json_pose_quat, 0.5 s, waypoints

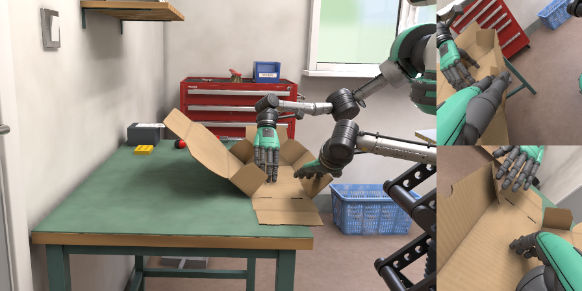R 526 -21 795, 2 3 -100, -1 100 3, 96, tips 16 -10 122, 21 106 124, 4 106 125, -13 107 122, -28 105 102. L 413 222 800, 2 -12 -99, -13 99 -12, 30, tips 56 -104 74, 26 -143 97, 4 -153 102, -18 -145 97, -40 -123 85. Base. Camera 624 1189 1152, 5 -97 -22, -100 -5 2
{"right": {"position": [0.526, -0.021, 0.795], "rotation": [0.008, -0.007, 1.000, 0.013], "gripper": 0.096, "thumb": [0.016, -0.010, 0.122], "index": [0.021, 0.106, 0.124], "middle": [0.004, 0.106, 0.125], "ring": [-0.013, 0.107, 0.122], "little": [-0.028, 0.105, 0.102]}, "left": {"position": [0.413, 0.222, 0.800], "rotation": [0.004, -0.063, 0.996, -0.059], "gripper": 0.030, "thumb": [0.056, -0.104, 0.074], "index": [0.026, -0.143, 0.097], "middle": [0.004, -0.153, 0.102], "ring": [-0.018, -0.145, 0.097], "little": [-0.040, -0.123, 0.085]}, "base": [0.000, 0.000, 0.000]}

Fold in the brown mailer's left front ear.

{"right": {"position": [0.526, -0.022, 0.789], "rotation": [0.005, -0.009, 1.000, 0.011], "gripper": 0.086, "thumb": [0.014, -0.007, 0.123], "middle": [0.004, 0.103, 0.126]}, "left": {"position": [0.409, 0.216, 0.790], "rotation": [0.004, -0.051, 0.997, -0.058], "gripper": 0.029, "index": [0.028, -0.144, 0.097], "ring": [-0.017, -0.145, 0.097]}}
